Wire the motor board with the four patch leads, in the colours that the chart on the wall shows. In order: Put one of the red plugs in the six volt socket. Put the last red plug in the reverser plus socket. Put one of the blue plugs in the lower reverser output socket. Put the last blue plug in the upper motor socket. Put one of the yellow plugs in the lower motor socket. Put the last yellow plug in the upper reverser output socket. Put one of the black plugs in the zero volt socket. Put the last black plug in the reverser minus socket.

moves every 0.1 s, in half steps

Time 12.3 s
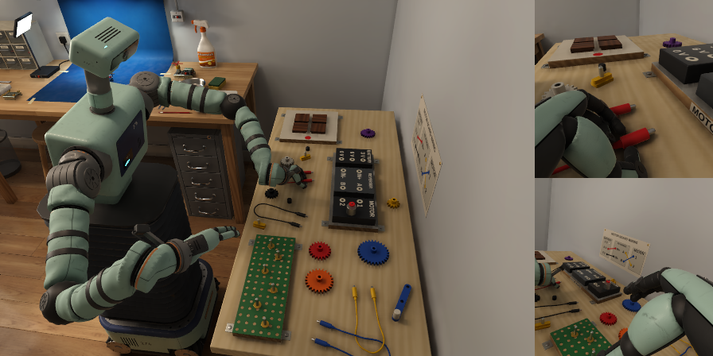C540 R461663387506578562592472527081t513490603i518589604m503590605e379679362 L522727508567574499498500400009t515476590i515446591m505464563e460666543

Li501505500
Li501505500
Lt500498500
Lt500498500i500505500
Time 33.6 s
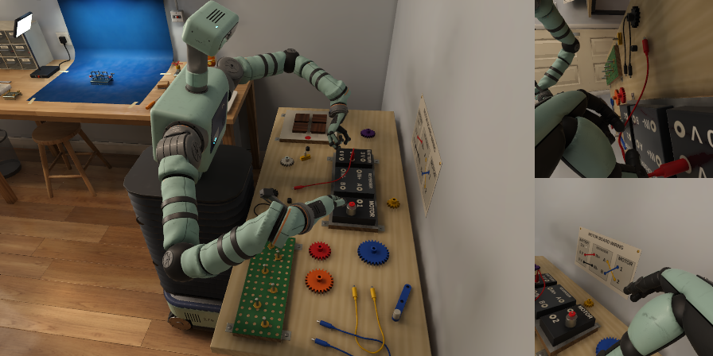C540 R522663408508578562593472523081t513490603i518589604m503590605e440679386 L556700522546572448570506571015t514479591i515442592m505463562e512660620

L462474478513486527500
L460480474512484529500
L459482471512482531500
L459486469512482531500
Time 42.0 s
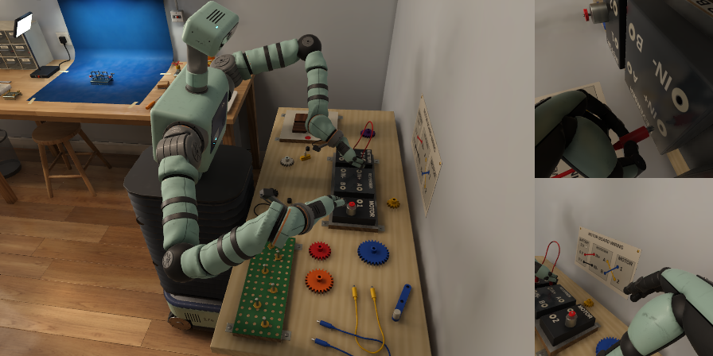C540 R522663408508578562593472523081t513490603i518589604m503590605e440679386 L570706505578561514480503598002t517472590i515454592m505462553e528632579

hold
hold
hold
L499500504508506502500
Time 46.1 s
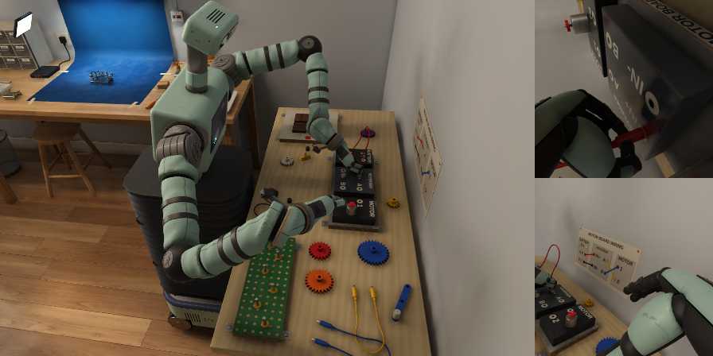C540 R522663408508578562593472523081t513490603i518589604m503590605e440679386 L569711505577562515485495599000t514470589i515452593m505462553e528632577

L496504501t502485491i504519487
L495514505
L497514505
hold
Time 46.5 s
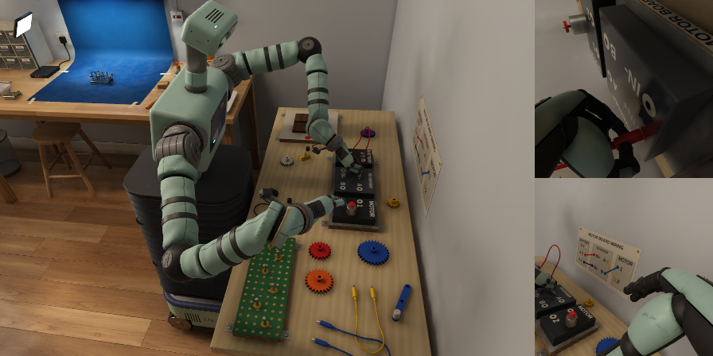C540 R522663408508578562593472523081t513490603i518589604m503590605e440679386 L569711505578561515485496599000t512470589i515452593m505462553e528633577

L498504502t504485492
L498496500i504518488
L498496502
L498496502
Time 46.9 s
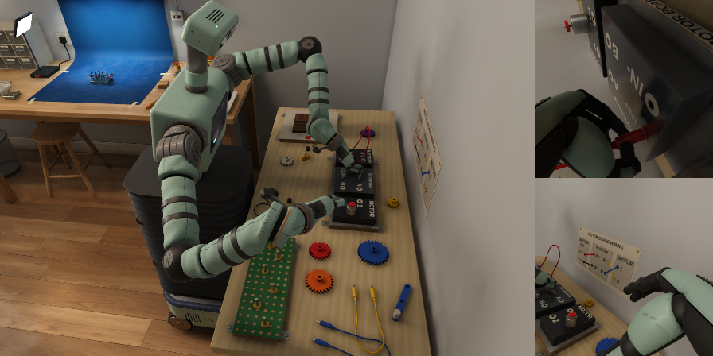C540 R522663408508578562593472523081t513490603i518589604m503590605e440679386 L569711505578561515485495599001t513470589i515452593m505462553e528632577

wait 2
Lt502488494i503514492
Lt501496498i501505497
Lt500501500i500499500
L498498502t500501500
Lt500502500i500499499
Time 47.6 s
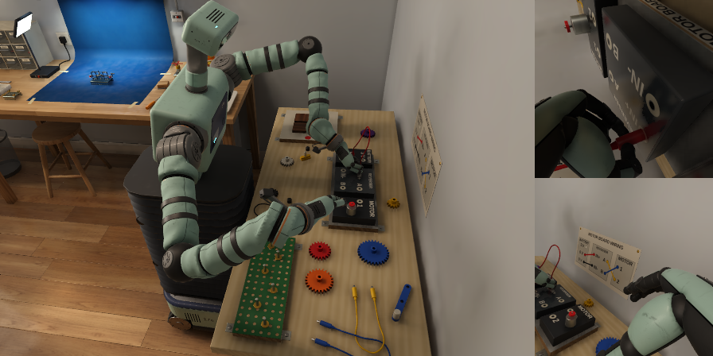C540 R522663408508578562593472523081t513490603i518589604m503590605e440679386 L569711505578561515485495599004t513473589i515450593m505462553e528632577

Lt500502500i500498499
Lt500506501i499493499m500500501
Lt500510502i499489499m500501505
Lt500507501i499493499m500502506
Lt501502500m500501506
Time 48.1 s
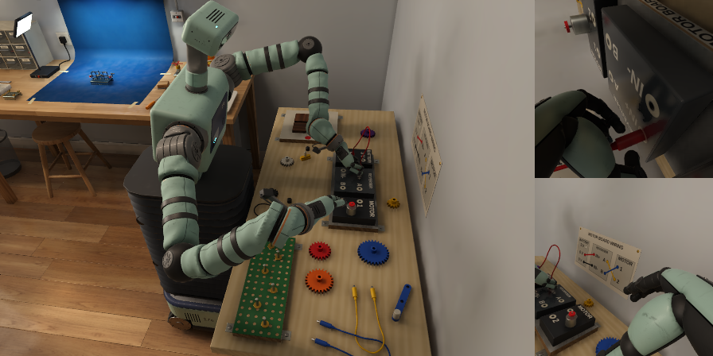C540 R522663408508578562593472523081t513490603i518589604m503590605e440679386 L569711505578561515485495599016t513481591i514442592m505463557e528632577

Lm500500505
Lt501498500
L498496502
L492490500m500500502
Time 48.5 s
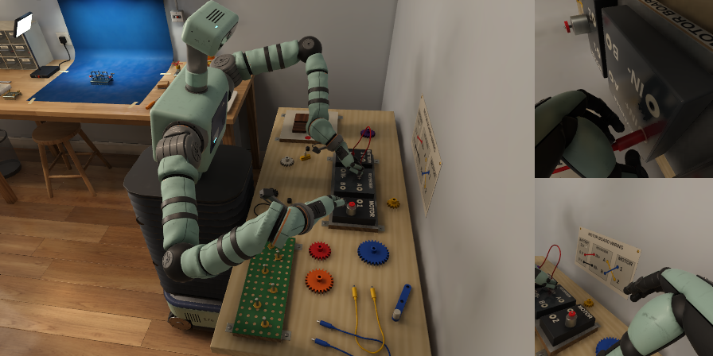C540 R522663408508578562593472523081t513490603i518589604m503590605e440679386 L569711505578561515485495599015t514480590i514441592m505463561e528632577

L484480501
L476464505497498504500
L473448513495496505500e489460516
L476436520490494508500e483448525
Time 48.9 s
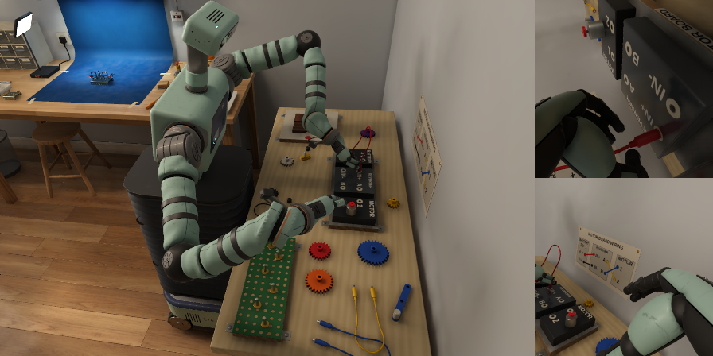C540 R522663408508578562593472523081t513490603i518589604m503590605e440679386 L565704506576563515484497599014t514479591i514441592m505464563e526626579

L478432526488490510500
L479426532485488511500
L480424539485488513500
L482426549482486517500
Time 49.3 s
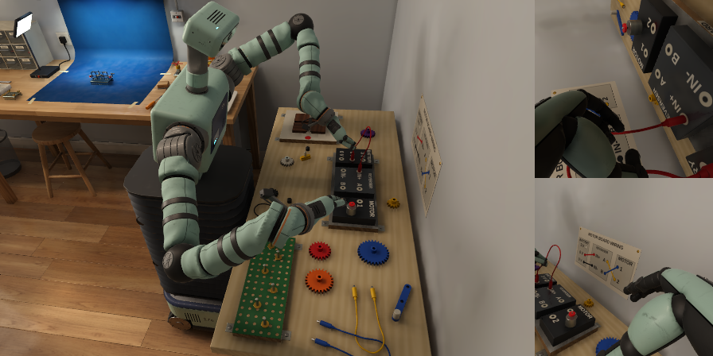C540 R522663408508578562593472523081t513490603i518589604m503590605e440679386 L560688512569571513476506597014t514479591i514441592m505464563e520615590

L482430560480484518500e453458572
L480438567480484518500
L479448571480484518500
L480460580480484518500
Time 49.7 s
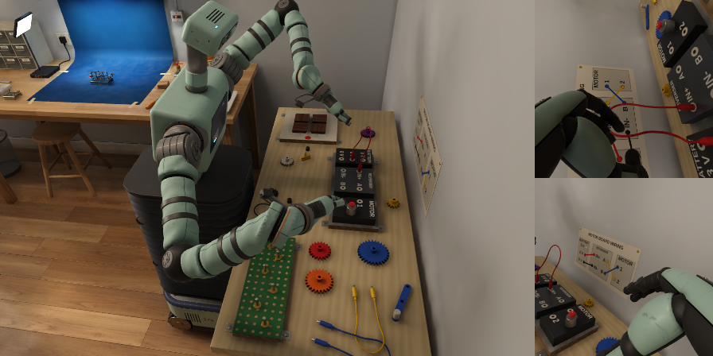C540 R522663408508578562593472523081t513490603i518589604m503590605e440679386 L556676524559580509465515592014t514479591i514441592m505464563e508608608

L478468585480484518500
L475480591480484518500
L474488597480482518500
L473490601480482518500
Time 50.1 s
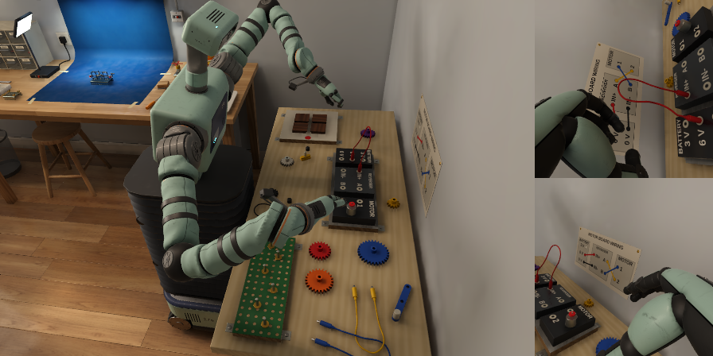C540 R522663408508578562593472523081t513490603i518589604m503590605e440679386 L550671545545589501449524583014t514479591i514441592m505464563e491613629

L471490600480484518500
L472488598480484518500
L474484599480484518500
L474480599480484520500
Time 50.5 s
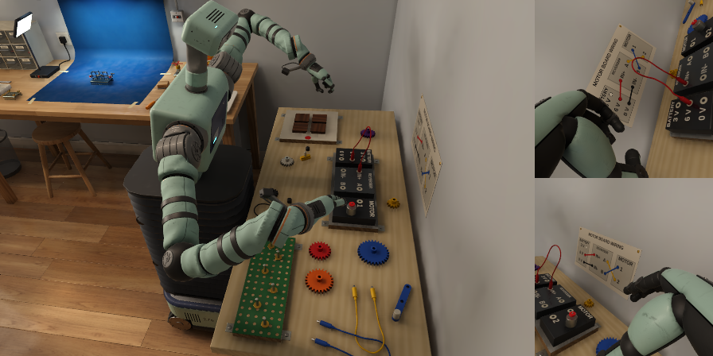C540 R522663408508578562593472523081t513490603i518589604m503590605e440679386 L543668566533594491437529572014t514479591i514441592m505464563e468629644

L475476595480484518500
L479476575485488515500
L485480554489490512500e462532505
L492488529e485518501
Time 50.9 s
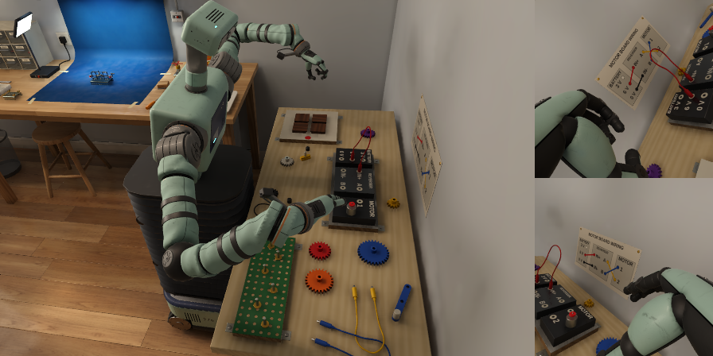C540 R522663409508578562593472523081t513490603i518589604m503590605e440679386 L539664582524595481427530561014t514479591i514441592m505464563e454641647

L496494509
hold
hold
R498496502 L498496502
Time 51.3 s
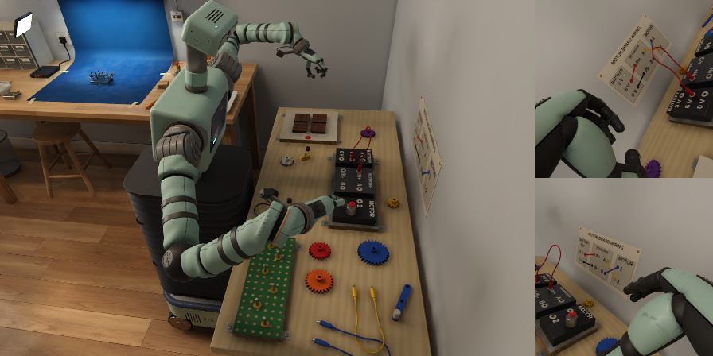C540 R522663408508578562593472523081t513490603i518589604m503590605e440679386 L538663583523596481426529561014t514479591i514441592m505464563e453642648

R496484501e486470491 L497484504e492450498
R494466501e470434486 L495466503e483400494
R494450501498500498500e472418488 L492452500500500498500e487390493
R494444501e479418494 L494446499e493400493
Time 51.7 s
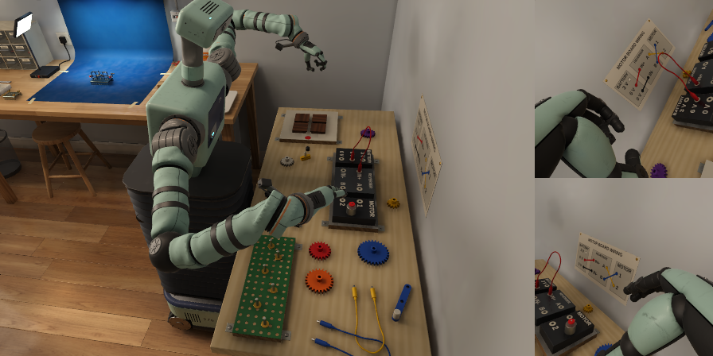C540 R522656409508579561593472524081t513490603i518589604m503590605e435667384 L538657583523595482426530561014t514479591i514441592m505464563e450626647

R498452500e486432497 L498454502e499414494
R502462500e492444500 L502464500e503428495
R502464500e494450501 L504466501e505436495
R502470500e493454503 L502472500e505440495
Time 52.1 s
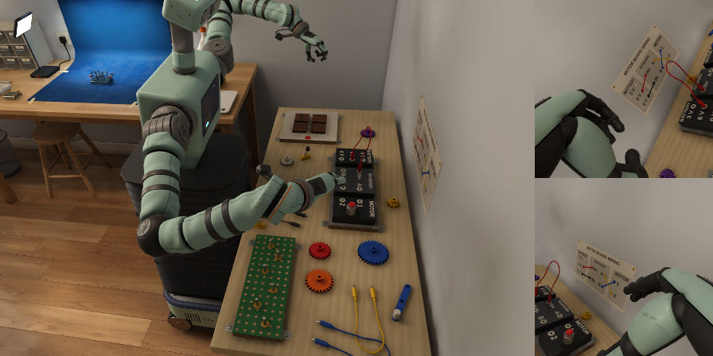C540 R522646409508579561593472524081t513490603i518589604m503590605e433653384 L538647583523595482426530561014t514479591i514441592m505464563e450609645

R500484500e495466503 L500484502500500502500e505448495
R498496500502500502500e498486502 L498496502e507474497
Re500498500 Le504496499
hold
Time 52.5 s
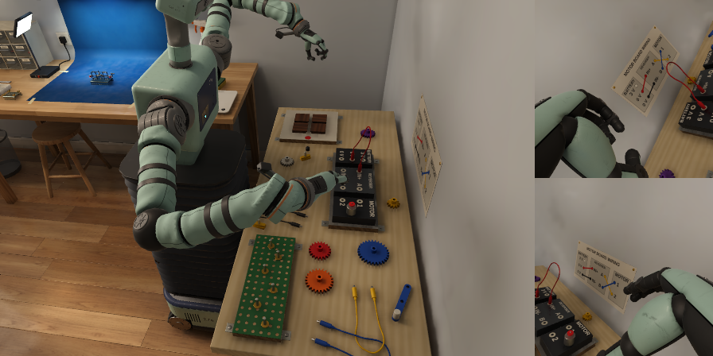C540 R522645408507578562593473523081t513490603i518589604m503590605e432648384 L538646583522596481426529561014t514479591i514441592m505464563e451602645

R500496502
hold
B501496500
B503485500
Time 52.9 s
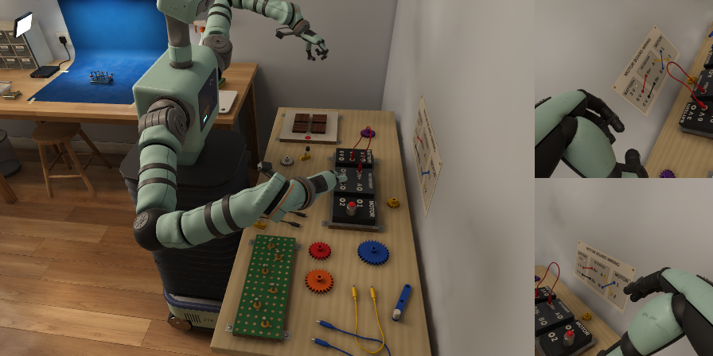C540 R522645408507578562593473523081t513490603i518589604m503590605e432648383 L538646583523596481426530561014t514479591i514441592m505464563e450602644

B506471500
B508458500
B510449500
B511444500
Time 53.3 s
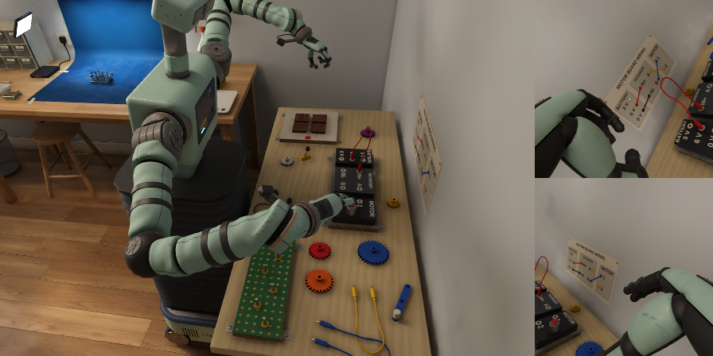C540 R523646387507578562593473523081t513490603i518589604m503590605e432648366 L539646562523596481426529561014t514479591i514441592m505464563e451602627

B511445500
B510449500
B508458500
B506470500
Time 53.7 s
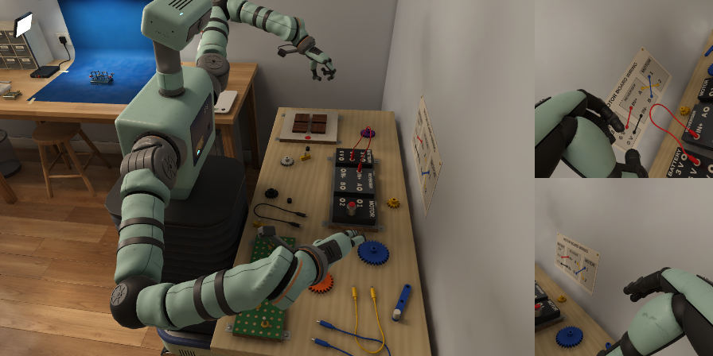C540 R523646365507578562593473523081t513490603i518589604m503590605e433648343 L539646539523596482426529561014t514479591i514441592m505464563e451602604

B503484500
hold
hold
hold
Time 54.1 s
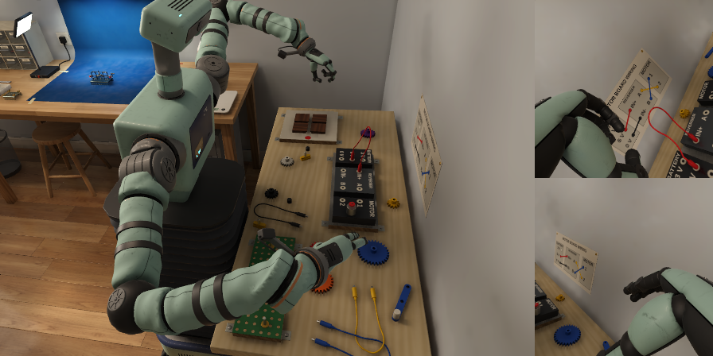C540 R523645365507578562593473524081t513490603i518589604m503590605e433648339 L539646539523596481426529560014t514479591i514441592m505464563e451602600

hold
hold
hold
hold
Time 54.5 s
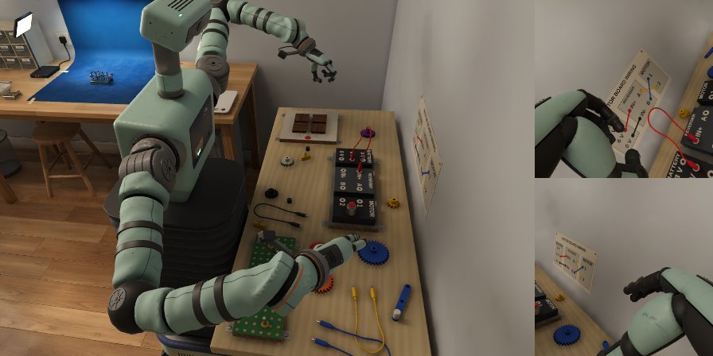C540 R523646363507578562593473523081t513490603i518589604m503590605e433648339 L539646538523596482426529561014t514479591i514441592m505464563e451602600

hold
hold
Rm500499500
Ri498500500m500487500
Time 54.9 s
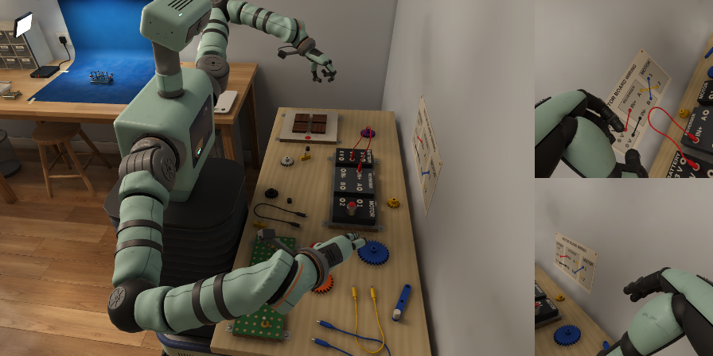C540 R523645364507578562593473523081t513490603i518589604m503589605e433648339 L539646539523596481426529561014t514479591i514441592m505464563e451602600

Ri497500500m500460488
Ri496500500m501453471
Rm502462460
Ri498500500m502483467
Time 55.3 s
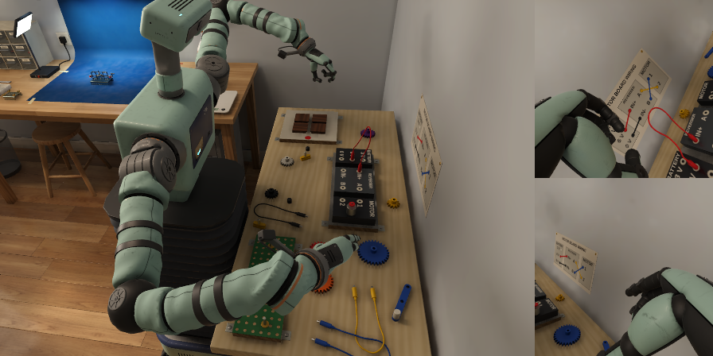C540 R523645364507578562593473523062t513490603i514589604m505539573e433648339 L539646538523596481426529561014t514479591i514441592m505464563e451602600

Rm501495483
hold
Rm500499498
R500508502498496500500t500505501i499495501
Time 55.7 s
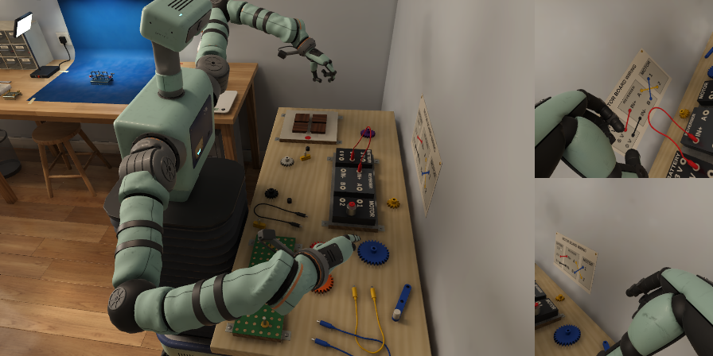C540 R523646364507578562593473524061t513490603i513589604m505537563e433648339 L539646538523596481426529561014t514479591i514441592m505464563e451602600

R502528502496490501500t500509500i499490499
R505552505491484502500t500512496i500489496
R509574508489476502500t500513489i500488489
R511586508487470502500t500512487i500489488
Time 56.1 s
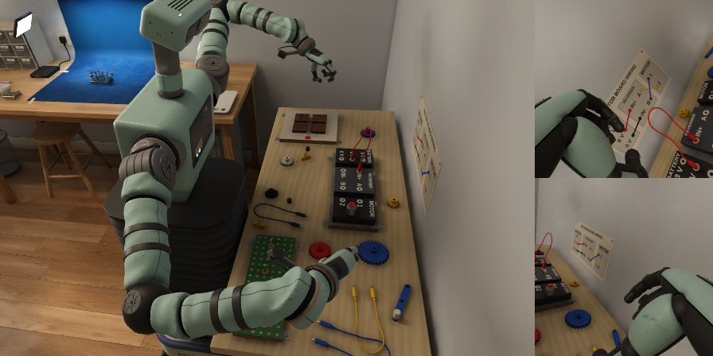C540 R524660365497582557589476539037t513505598i513573598m505536562e437653341 L539646538523596481426529561014t514479591i514441592m505464563e451602600

R511590508485470501500t500510490i500490491
R509590508485470503500t501511495i501490496
R508588510485470503500t501510498i501491499
R508588510485470501500t501506499i501495499
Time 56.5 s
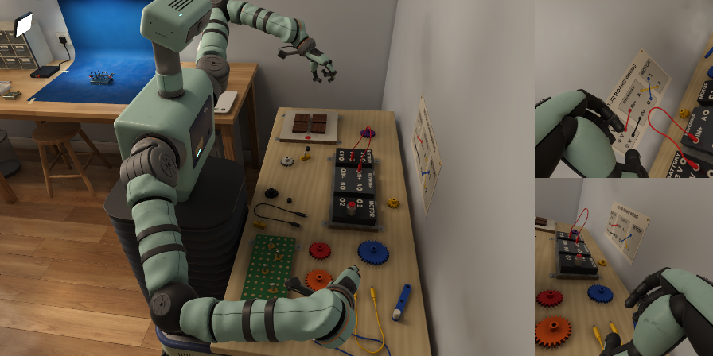C540 R526681366483587546577483561020t514517591i514561592m505536562e447660345 L539646538523596481426529561014t514479591i514441592m505464563e451602600

R508590510485470501500i501496500
R509588508483470503500
R509584508483470503500i500498500
R507582507485470501500t500501500
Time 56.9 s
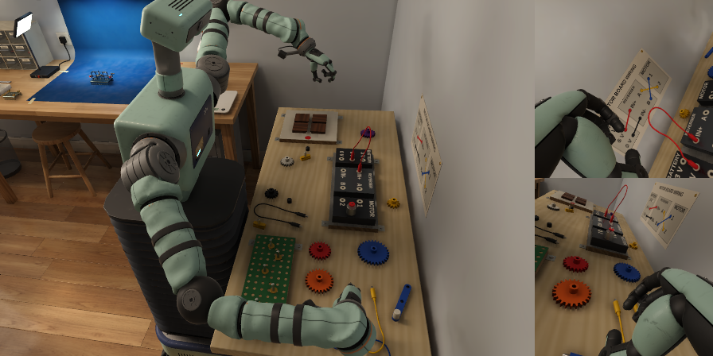C540 R528701367473591531561491579017t514518590i514559592m505536562e457665352 L539646538523596481426529561014t514479591i514441592m505464563e451602600

R506582509485470501500i500497499
R505568507485474501500t500510497i502489496m500500498
R501546504487480502500t500501500i500499500m500501500
R500524502492488500500t500500501i500503501m500500501
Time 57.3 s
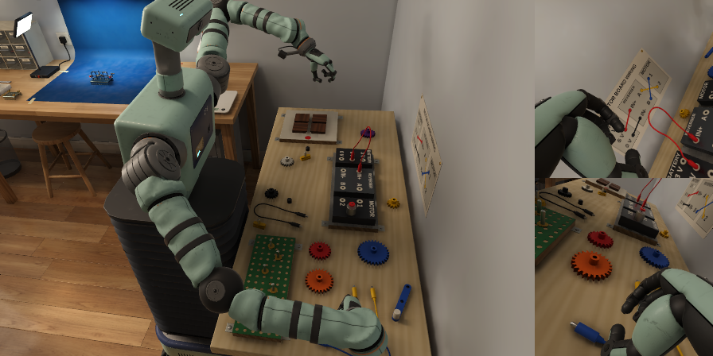C540 R529714368467593518546499589008t514524589i515552589m505536561e466668359 L540646538523596481426529561014t514479591i514441592m505464563e451602600

Rt500497501i499506502
hold
R498496500500500500500
hold
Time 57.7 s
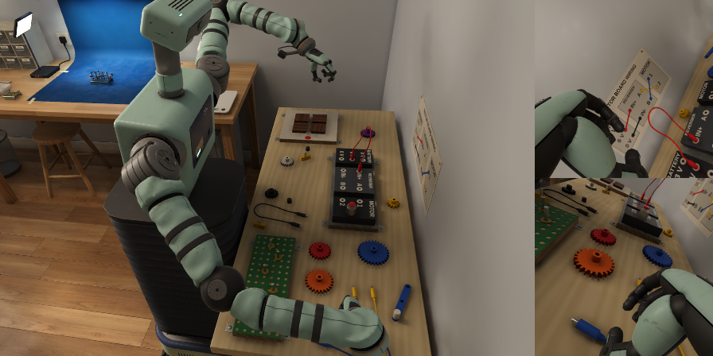C540 R529715368467593516544500590014t514521590i514558591m505536563e467668360 L539646538523596481426529561014t514479591i514441592m505464563e451602600

hold
R491512504
R482526507502498502500
R480532506
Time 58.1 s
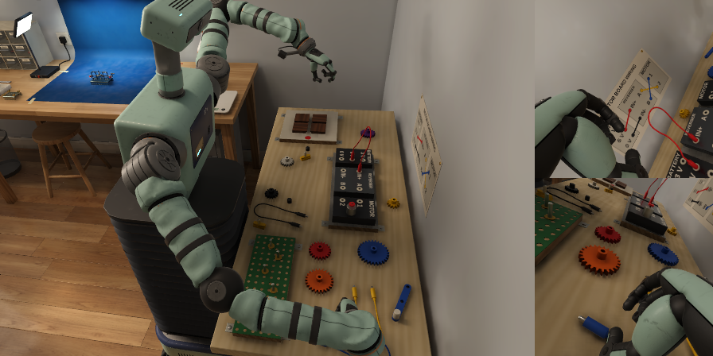C540 R527720369466592517544500590014t514521590i514558591m505536563e466669360 L539646539523596481426529561014t514479591i514441592m505464563e451602600

R483530505502498502500
R487530503
R491528502
R496516501
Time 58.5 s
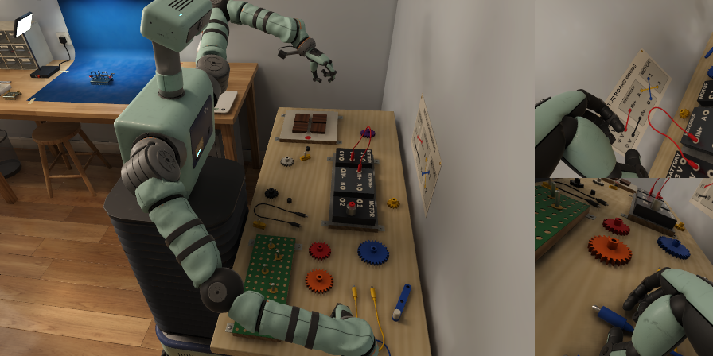C540 R525726370465592517543500590014t514521590i514558591m505536563e466672362 L539646538523596481426529561014t514479591i514441592m505464563e451602600

R498506502
R498502502
hold
hold
Rt500505500i500495500
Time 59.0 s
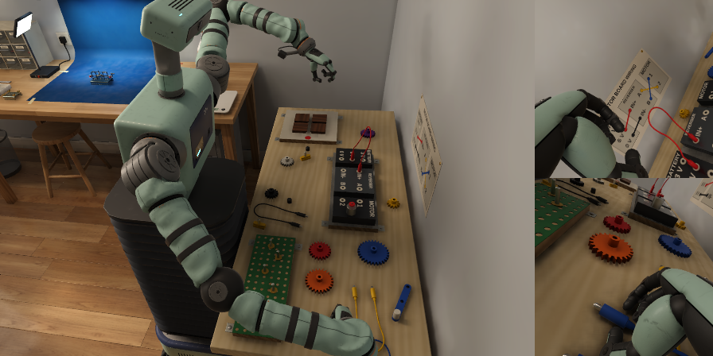C540 R525727370465592517543500590014t514521590i514558591m505536563e466673362 L539646539523596481426529561014t514479591i514441592m505464563e451602600

hold
hold
Ri500495500
hold
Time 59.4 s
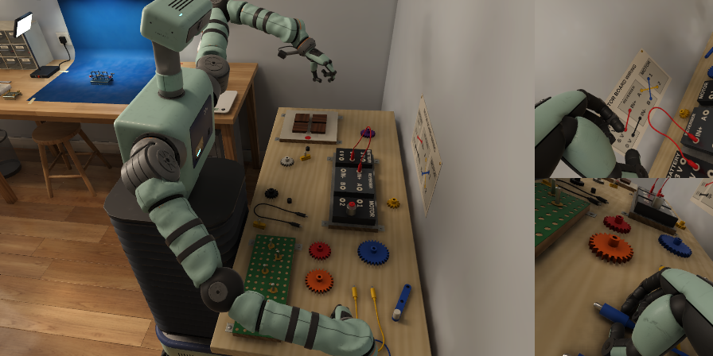C540 R525727370465592517543500590006t515525590i515552591m505536563e466673362 L539646538523596481426529561014t514479591i514441592m505464563e451602600

R498498500t500502500i500495500
Ri500495500
Rt500503500i501495500
Rt500499500i500499500
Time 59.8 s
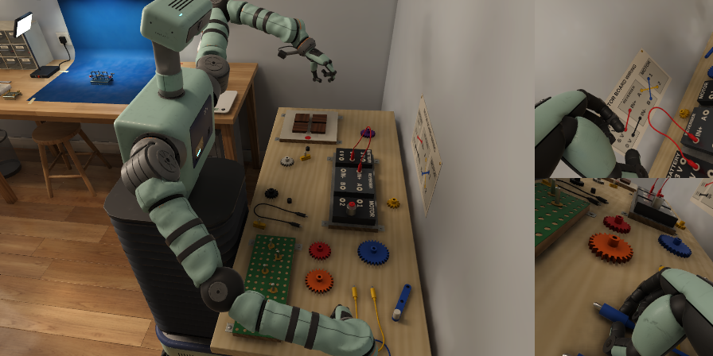C540 R525727370465592517543500590003t515527590i515548592m505536563e466672362 L539646539523596481426529561014t514479591i514441592m505464563e451602600

Rt500501499i500498498m500500499
Rt501504498i501496497m500500497
Rt501505498
Rt500504499m500500497
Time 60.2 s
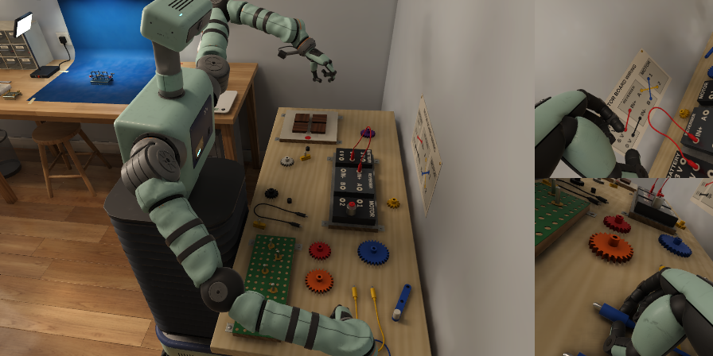C540 R525727370465592517543500590002t515527590i516547591m505536560e466673362 L539646538523596481426529561014t514479591i514441592m505464563e451602600

Ri500497499m500500497
Rt500502500i500498500
Rm500500497
hold
hold
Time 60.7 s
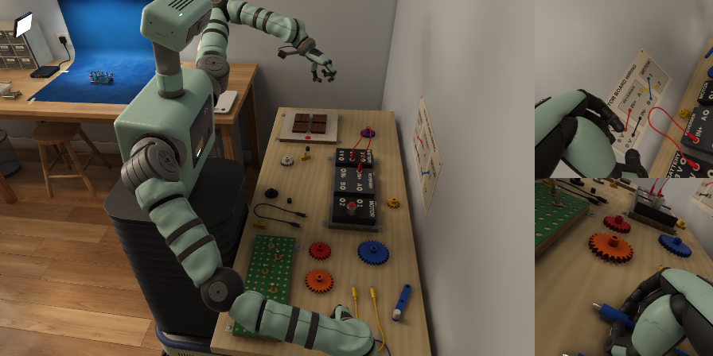C540 R525727370465592517543500590003t515527590i516548592m505536556e466672362 L539646539523596481426529561014t514479591i514441592m505464563e451602600

hold
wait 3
R498488502t501504499i501496498m500501499
R500474500
R510452500499498496500t501506498i501495498m500501498
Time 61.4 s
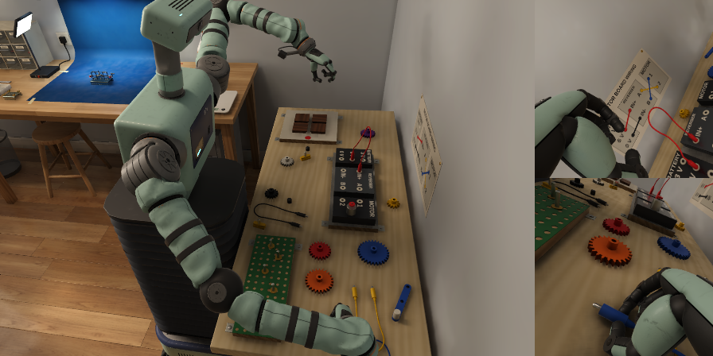C540 R525725370465592517543500590003t515527590i516548592m505537555e465672362 L539646538523596481426529561014t514479591i514441592m505464563e451602600

R524434503500498492500
R534428503500498492500t500505498m500500498
R538424502500496490500i500494497
R538424504498494487500
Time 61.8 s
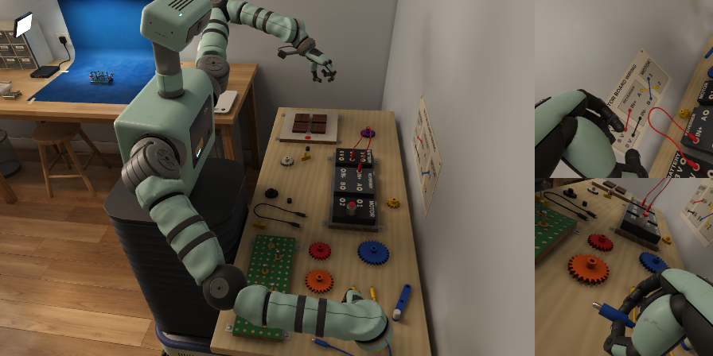C540 R532712370470594515541498591002t515528590i516548592m505537554e469666360 L539646538523596481426529561014t514479591i514441592m505464563e451602600

R536422505498494487500
R532422504498496487500
R528422502499496485500
R522422502499494485500
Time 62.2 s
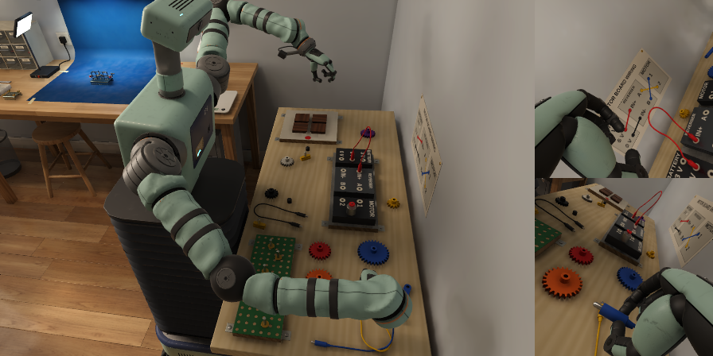C540 R541693371480597513537495593002t515527590i515547592m505537553e474658359 L539646538523596481426529561014t514479591i514441592m505464563e451602600

R514424503499494485500
R506428501499494485500
R502428500499494485500
R498430500499494485500
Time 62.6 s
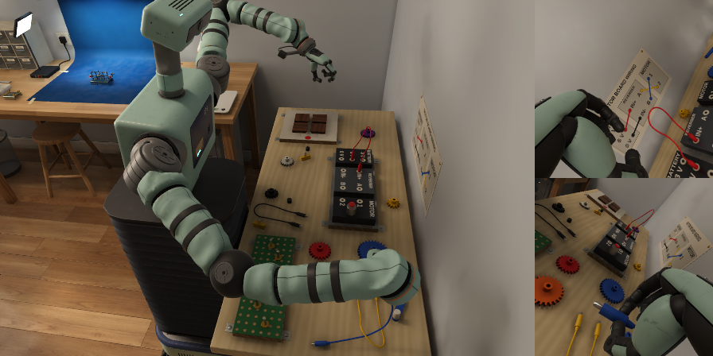C540 R544678371490599511532493595002t515527590i515547592m505537553e474651357 L539646538523596481426529561014t514479591i514441592m505464563e451602600

R496430499499494485500
R496430499499494485500
R496430501499494485500
R496430501499494485500
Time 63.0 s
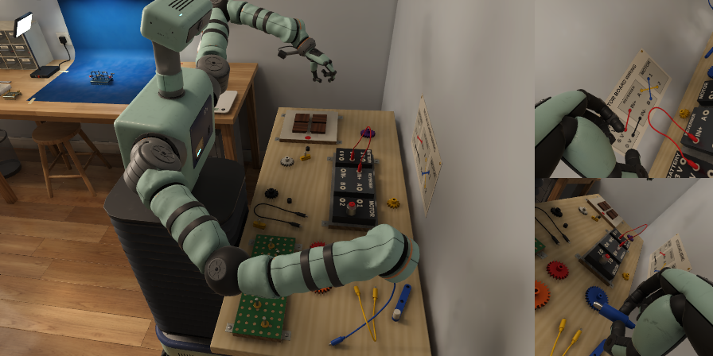C540 R544662371501600509526491596002t515527590i515547592m505537553e473645354 L539646538523596481426529561014t514479591i514441592m505464563e451602600

R496430501499494485500e504476499
R496428499497496485500
R494430501498496487500
R494430501498494487500
